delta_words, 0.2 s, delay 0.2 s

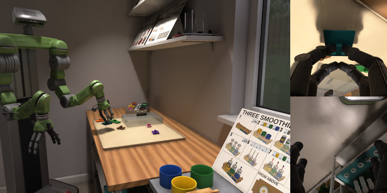R -533 443 1124, 0 100 0, 45 0 89, 126, tips 18 -74 147, 18 74 147, -18 74 147, -18 -74 147. L -261 406 1519, 24 94 23, -70 0 72, 8, tips 18 12 146, 18 -12 146, -18 -6 144, -18 6 144. Base. Camera 480, 0 16 99, 100 1 0

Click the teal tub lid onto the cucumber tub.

R right 0 tipaway 0t500500500i500500500m500500500r500500500 L right 19 up 20 away 99 tipaway 1 ccw 7 close 8t500486494i500519491m500515492r500485492 B500500500
